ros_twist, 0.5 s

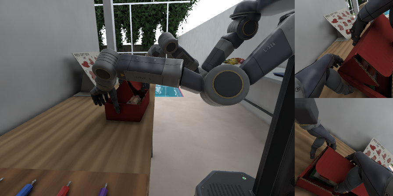R 598 -9 902, 19 -1 -98, 98 -9 19, 89, tips 15 -2 125, 21 100 126, 4 103 126, -13 100 122, -27 99 105. L 672 79 843, -8 -28 -96, -73 67 -14, 77, tips 15 0 125, 21 -92 125, 4 -93 125, -12 -94 122, -27 -93 108. Base. Camera 462 631 1064, 10 -94 -32, -99 -10 -1

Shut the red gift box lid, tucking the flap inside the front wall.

right_twist: {linear: {x: -0.014, y: 0.000, z: 0.008}, angular: {x: -0.04, y: -0.39, z: 0.00}}
right_gripper: {position: 0.072}
right_thumb: {thumb_x: -0.001, thumb_y: 0.016, thumb_z: -0.001}
right_index: {index_x: 0.000, index_y: -0.006, index_z: 0.002}
right_middle: {middle_x: 0.000, middle_y: -0.005, middle_z: 0.000}
right_ring: {ring_x: 0.000, ring_y: 0.000, ring_z: 0.000}
right_little: {little_x: 0.000, little_y: 0.000, little_z: 0.000}
left_twist: {linear: {x: 0.000, y: 0.000, z: 0.000}, angular: {x: 0.00, y: 0.00, z: 0.00}}
left_gripper: {position: 0.077}
left_thumb: {thumb_x: 0.000, thumb_y: 0.000, thumb_z: 0.000}
left_index: {index_x: 0.000, index_y: -0.004, index_z: 0.001}
left_middle: {middle_x: 0.000, middle_y: 0.000, middle_z: 0.000}
left_ring: {ring_x: 0.000, ring_y: 0.000, ring_z: 0.000}
left_little: {little_x: 0.000, little_y: 0.000, little_z: 0.000}
cmd_vel: {linear: {x: 0.000, y: 0.000}, angular: {z: 0.000}}
